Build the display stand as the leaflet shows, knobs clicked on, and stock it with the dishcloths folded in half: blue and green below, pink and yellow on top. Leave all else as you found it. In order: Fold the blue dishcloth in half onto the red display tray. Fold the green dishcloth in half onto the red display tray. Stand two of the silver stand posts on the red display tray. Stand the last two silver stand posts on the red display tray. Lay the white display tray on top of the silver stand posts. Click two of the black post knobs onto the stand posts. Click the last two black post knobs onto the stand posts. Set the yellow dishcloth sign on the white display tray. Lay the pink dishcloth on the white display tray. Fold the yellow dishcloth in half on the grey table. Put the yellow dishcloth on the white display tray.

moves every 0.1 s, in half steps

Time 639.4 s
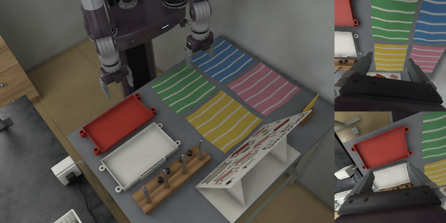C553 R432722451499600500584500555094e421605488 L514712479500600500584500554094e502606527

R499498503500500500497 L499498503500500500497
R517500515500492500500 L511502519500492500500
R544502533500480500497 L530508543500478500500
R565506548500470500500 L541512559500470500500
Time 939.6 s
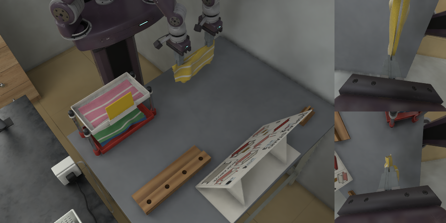C553 R495719480499600500435500576002e450607490 L527718508499600500436499577003e505598526

R544564486e544566486 L544562486
R542568483e543572485 L542564480
R540572480 L540568477
R538578474 L538574474
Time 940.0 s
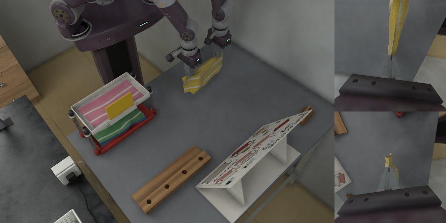C553 R504734476499600500435500576002e460623487 L537732504499600500436499577003e516611520

R532574473 L534572472
R517546483 L520544479
R504516495 L506514491
L497496499
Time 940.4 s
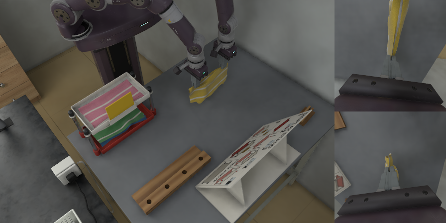C553 R509744472500600500435500576002e463634484 L542743500499600500436499577003e521621516

hold
hold
hold
hold
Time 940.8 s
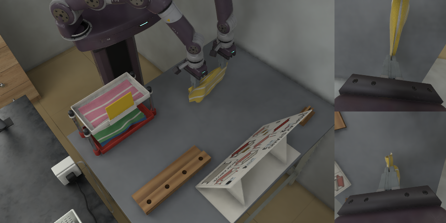C553 R509744472500600499435500576002e463634484 L542743500499600500436500577003e521621516

R495500503
hold
hold
R495500503 L497498499
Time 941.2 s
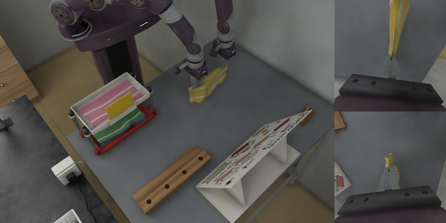C553 R509744472500600500435500576002e463634484 L542743500499600500436500577003e521621516

R498514501 L499512498
R500530500 L501526497
R498536501 L501534497
R497536502 L499534498
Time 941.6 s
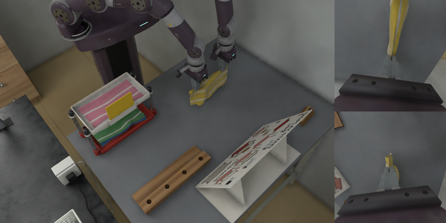C553 R510750471500600500435500576002e465639484 L542748500499600500436499577003e523625514

R490536510 L492532506
R484536519 L484532516
R473536528 L477532526
R470536533 L473534531
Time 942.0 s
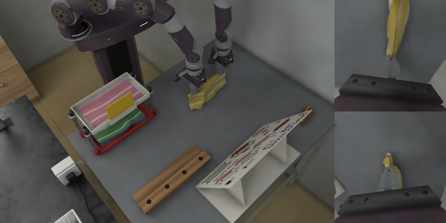C553 R507757474500600500435500576002e466643485 L540756502499600500436500577003e525631514

R467538537 L468538534
R466542538 L468540534
R466544538 L466540536
R465542541 L466540538
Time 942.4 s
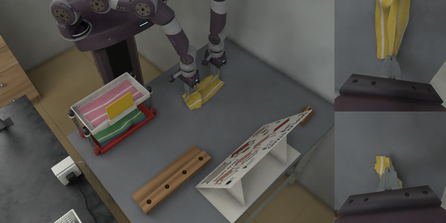C553 R501766481500600499435500576002e466647489 L533765510499600500436499577003e526638515

R464540542 L466536538
R462536541 L466534538
R464530539 L467526537
R464522539 L469520536
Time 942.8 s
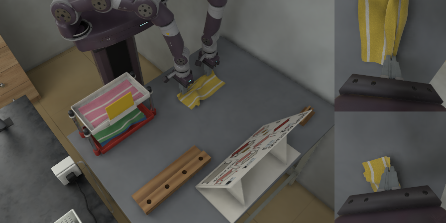C553 R495774489500600499435500576002e467651494 L527772518499600500436500577003e528645518

R464514539 L470512533
R466508538 L470506533
R467504537 L470500533
R468502534 L470500533
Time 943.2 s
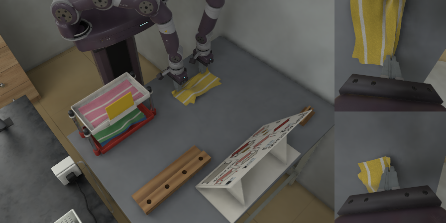C553 R488776497500600500435500576002e467651499 L521774525499600500436500577003e528648521

R470500533 L471500532
R470500533 L471500532502500499500
R471500532 L473498531
R473500528 L473498528
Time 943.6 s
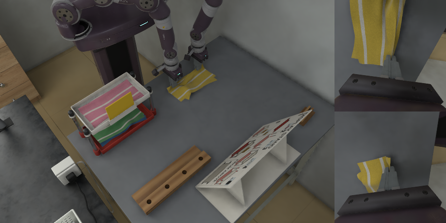C553 R483777504500600500435500576002e466650504 L515775531500600500436500577003e529650525

R483498517 L484498519
R490498507e497498507 Le525510495
hold
hold
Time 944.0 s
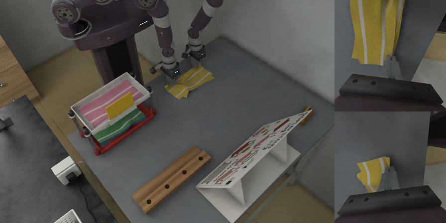C553 R481776506500600500435500576002e466650506 L513775534500600500436500577003e532651525

hold
hold
R497498499500502500510 L497498502500500500506
R497500499500502500507
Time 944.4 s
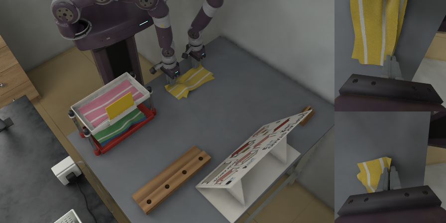C553 R480777506500600500435500576012e466650506 L513775534500600500436500577007e532651525

R498500501500500500500
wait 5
R498498501
hold
hold
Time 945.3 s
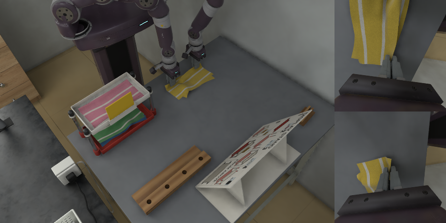C553 R480777506500600500435500576008e466650506 L513775534500600500436500577007e532651525

hold
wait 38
R497498499500500500508 L497498502499500498509
R497498502
R495498503 L495498503500500500506
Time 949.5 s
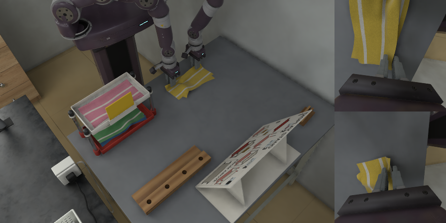C553 R480777506500600500435500576016e466650506 L513775534500600500436500577018e532651526

R493496507 L492496506
R490494510 L490494510
R490490510 L490490510
R491484508500500500503 L491484508
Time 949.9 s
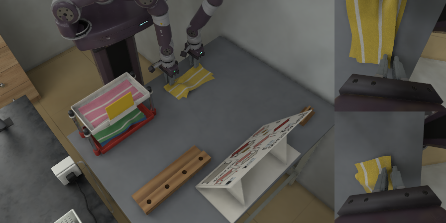C553 R479775508500600500436500576016e465649508 L512773536500600500436500576018e532651527

R493472505 L493472505
R497460502 L498460501
R500456500 L502456499
R503462498500500500495 L503462498500500500496
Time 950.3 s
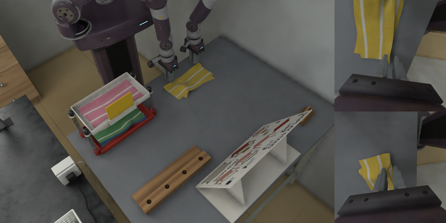C553 R479767508500600500436500576019e464642508 L512766536500600500436500577018e532644528

R509476492 L510476493
R516490484500500500490 L519492485500500500496
R528500473 L529500472
R539502461 L539500461
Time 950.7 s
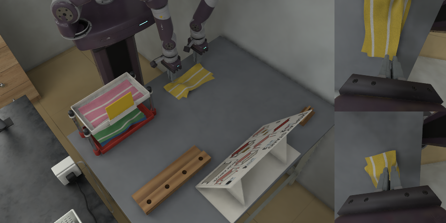C553 R484766504500600500436500576009e464640505 L517764532500600500436500577010e531639526

R550500449 L550500449
R556500440500500500491 L558502440500500500490
R567502432 L565504433
R567504432 L567504434
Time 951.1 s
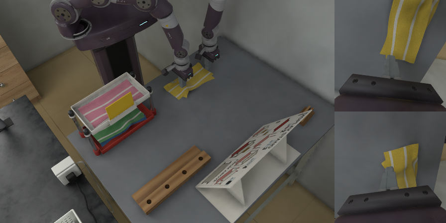C553 R497767491499600500436499576000e466644496 L530765518500600500436499576000e530638519

R543502456 L544500458
R515498483 L516498484
hold
hold
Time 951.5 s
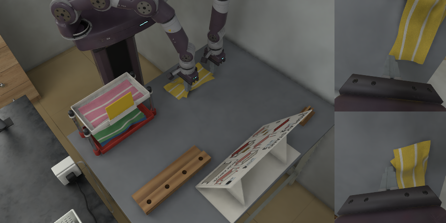C553 R501767487499600500436500576000e467648492 L534765515500600500436500577000e530638517

R497498502
hold
hold
R497498502
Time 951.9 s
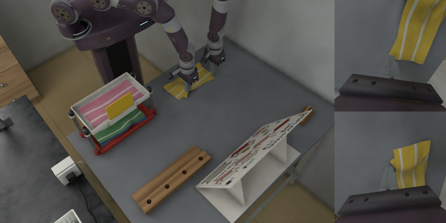C553 R501767487499600500436500576000e466648492 L534765515500600500436500577000e530638517

R495498503
hold
hold
hold
R500524507 L499522506
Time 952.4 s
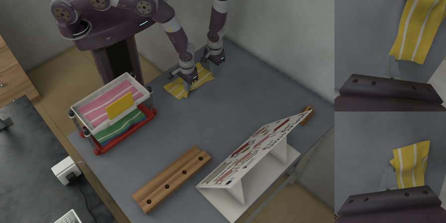C553 R500767487499600500436500576000e466647492 L534765515500600500436500577000e530638517

R501546512 L499546513
R501552512 L499552513
R501542509 L498540508
R499532506 L498530504
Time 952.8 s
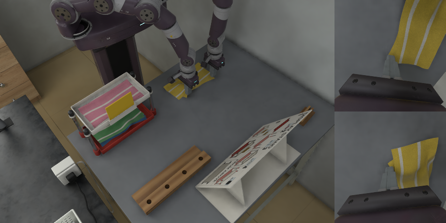C553 R501777489499600500436499577000e467657494 L534775517499600500436499577000e532648518

R498524501 L498522501
R497516499 L498516501
R497510499 L498510501
R498504501
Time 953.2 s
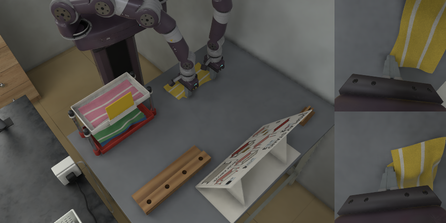C553 R501781489499600500436500577000e467661494 L534779517500600500436500577000e533652518

L498504501
hold
hold
R494504495500506500500 L499504503
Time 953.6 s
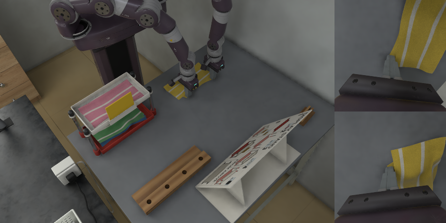C553 R501781489499600500436500577000e467662494 L534779517500600500436500577000e533652518

R489504488500510500500 L501504504
R485504486500512500500 L501504504
R484504484500514500500 L503504505
R483504485500514500500 L505504507
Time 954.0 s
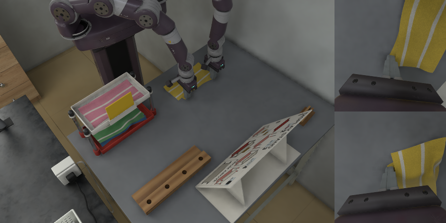C553 R499781486500600500443500582000e467661492 L535779518499600500436500577000e533652519

R483504485500514500500 L505504507
R483504485498514501500 L503504505
R483504485498514501500 L503504505
R483504485498512501500 L505504504
